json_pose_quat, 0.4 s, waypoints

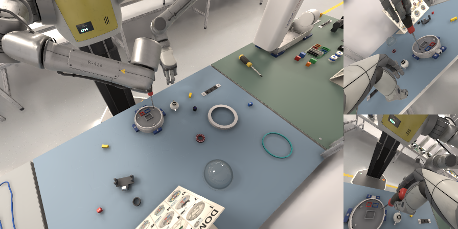R 518 44 214, -1 1 -100, -93 38 1, 26, tips 15 28 133, 25 69 135, 7 71 135, -11 65 132. L 432 192 94, 0 0 -100, -98 20 0, 42, tips 14 -22 134, 26 -80 135, 7 -80 135, -11 -44 71. Base. Camera 1014 -154 705, -50 31 -81, 57 82 -4
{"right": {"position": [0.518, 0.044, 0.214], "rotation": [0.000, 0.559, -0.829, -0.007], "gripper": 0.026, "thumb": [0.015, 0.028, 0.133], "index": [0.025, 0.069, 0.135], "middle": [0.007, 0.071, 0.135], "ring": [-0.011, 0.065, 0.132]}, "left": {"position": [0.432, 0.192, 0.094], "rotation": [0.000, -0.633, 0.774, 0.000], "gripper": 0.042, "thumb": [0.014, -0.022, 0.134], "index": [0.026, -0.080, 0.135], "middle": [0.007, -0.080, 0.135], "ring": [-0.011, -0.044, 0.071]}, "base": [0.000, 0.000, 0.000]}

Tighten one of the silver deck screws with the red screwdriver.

{"right": {"position": [0.520, 0.046, 0.214], "rotation": [0.006, 0.865, -0.502, 0.002], "gripper": 0.011, "thumb": [0.008, 0.046, 0.128], "index": [0.024, 0.060, 0.132], "middle": [0.007, 0.065, 0.133]}, "left": {"position": [0.432, 0.193, 0.094], "index": [0.026, -0.079, 0.135], "middle": [0.007, -0.079, 0.135]}}
